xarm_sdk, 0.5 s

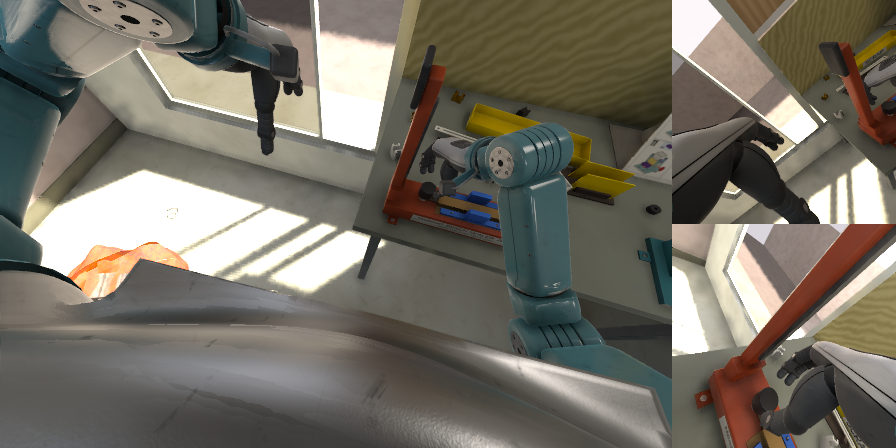R 477 -113 915, 0 0 -100, 92 40 0, 50, tips 15 14 125, 24 79 126, 6 80 126. L 387 158 1107, 0 0 -100, -100 0 0, 96, tips 15 12 123, 21 -106 124, 4 -106 125. Base. Camera 121 14 1361, 42 10 -90, 24 -97 0
right.set_servo_cartesian([477.0, -112.9, 914.8, -179.8, 0.0, 113.6])
right.set_gripper_position(444)
right.move_thumb(15.1, 14.2, 124.6)
right.move_index(24.2, 79.2, 125.8)
right.move_middle(6.2, 79.5, 125.6)
left.set_servo_cartesian([387.3, 157.9, 1107.0, 180.0, 0.0, -90.0])
left.set_gripper_position(850)
left.move_thumb(15.2, 12.0, 123.1)
left.move_index(21.2, -105.7, 124.2)
left.move_middle(4.1, -106.2, 125.3)
base.move(0.0, 0.0, 0.0)

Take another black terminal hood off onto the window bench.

right.set_servo_cartesian([477.8, -112.6, 882.1, -180.3, 0.0, 113.6])
right.set_gripper_position(277)
right.move_thumb(15.1, 22.3, 124.6)
right.move_index(24.2, 66.7, 125.8)
right.move_middle(6.1, 68.8, 125.6)
